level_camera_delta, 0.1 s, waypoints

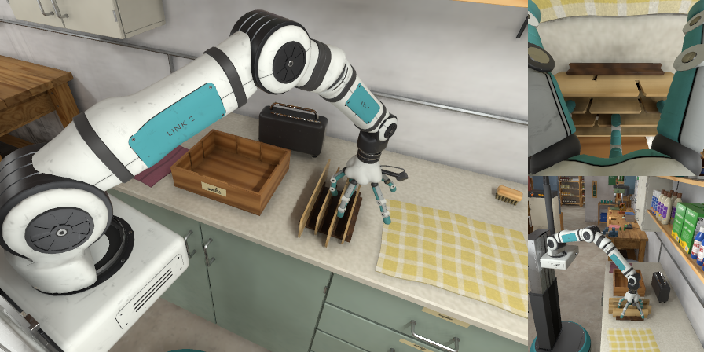R 288 631 656, 0 100 0, -98 0 -22, 158, tips 0 -119 127, 112 -37 129, 49 68 146, -35 49 147, -80 -26 147. Base. Camera 717, 2 64 76, 100 -2 0

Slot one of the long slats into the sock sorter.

R499503502500500500500t500500500i500500500m500500500r500500500l500500500 B500500500
